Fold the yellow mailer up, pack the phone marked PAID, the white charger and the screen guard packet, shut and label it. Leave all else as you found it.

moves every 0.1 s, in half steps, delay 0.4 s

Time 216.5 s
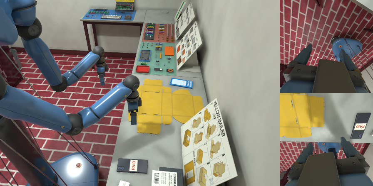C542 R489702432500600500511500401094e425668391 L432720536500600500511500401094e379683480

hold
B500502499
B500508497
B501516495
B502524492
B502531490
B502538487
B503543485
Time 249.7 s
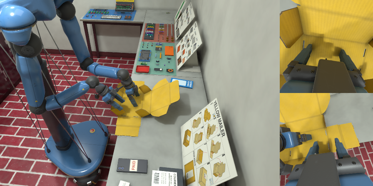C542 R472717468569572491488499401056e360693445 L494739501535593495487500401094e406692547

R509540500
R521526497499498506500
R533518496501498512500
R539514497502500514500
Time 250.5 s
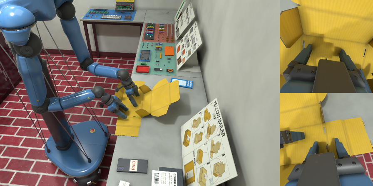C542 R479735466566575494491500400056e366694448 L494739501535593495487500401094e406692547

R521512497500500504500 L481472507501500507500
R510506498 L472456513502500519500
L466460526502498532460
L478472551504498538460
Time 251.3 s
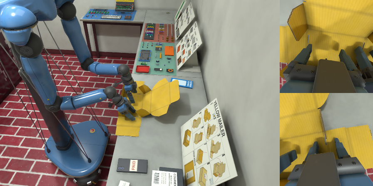C542 R489738465558581495491500400056e377695451 L487732506519598497488499401094e410692546

L530498512503498512500
L540498495503498512500
L550498493502500514500
L549500495502500514500
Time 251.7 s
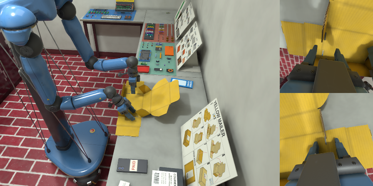C542 R490738465558581495491500400056e377695451 L489730522499600499490499401054e418689548

L539500497501498512500
L526498497501498507500
L514498498500500504500
hold
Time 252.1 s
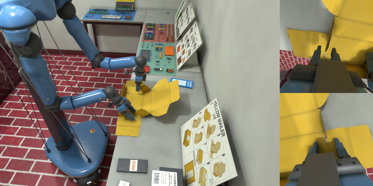C542 R489738465558581495491500400056e377695451 L499730522488599501490500400036e432683544

hold
hold
hold
L501500498500500500464
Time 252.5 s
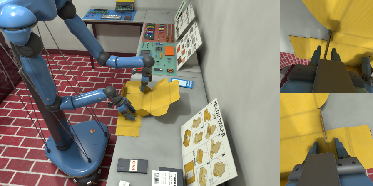C542 R490738465558581495491500400056e377695451 L504730521482598501491500400036e438679543

hold
L500500500
hold
hold
hold
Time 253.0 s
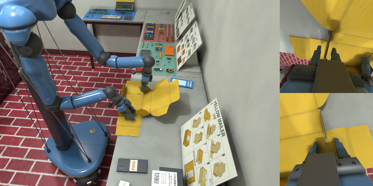C542 R490738465558581495491500400056e377695451 L504730521482598501491500400036e438679543

hold
hold
L497502501500500491500
L493504501498500477500
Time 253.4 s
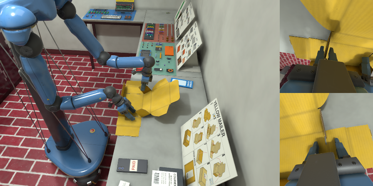C542 R490738465558581495491500400056e377695451 L504730521482598501491499400008e438679543

L486506502498498463500
L481510502496498454500
L479514503494500448500
L479516503495500446500
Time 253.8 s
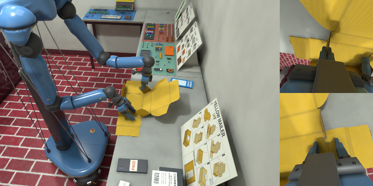C542 R490738465558581495491500400056e377695451 L503730521487599501490500400006e433682544

L480518504497500447500
L483520503496500449500
R500502500498502499476 L486520502496500454500
L488518501497500461500
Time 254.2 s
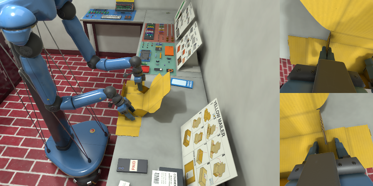C542 R490738465558581495491500400056e378695451 L499731521524597498491500400006e408692550

R502502501501500498500 L493514501498502472500
L496510500500502487500
hold
hold
